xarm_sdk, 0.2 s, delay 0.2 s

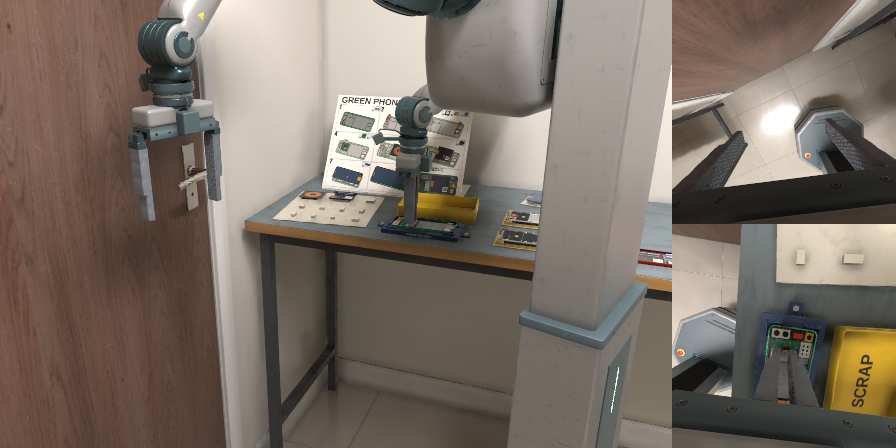R 402 -306 34, 0 0 -100, 30 -96 0, 12. L 465 318 217, 0 0 -100, 0 -100 0, 128. Base. Camera -365 922 534, 60 -73 -34, -77 -63 0
right.set_servo_cartesian([402.4, -306.3, 34.3, -179.9, 0.1, 17.2])
right.set_gripper_position(82)
left.set_servo_cartesian([465.1, 318.3, 216.7, -179.9, 0.2, 0.0])
left.set_gripper_position(850)
base.move(0.0, 0.0, 0.0)

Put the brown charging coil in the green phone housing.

right.set_servo_cartesian([494.6, -319.4, 59.2, -179.8, 0.1, -2.6])
right.set_gripper_position(510)
left.set_servo_cartesian([464.1, 318.6, 217.9, -180.0, 0.1, 0.0])
base.move(0.1, -0.1, 0.0)
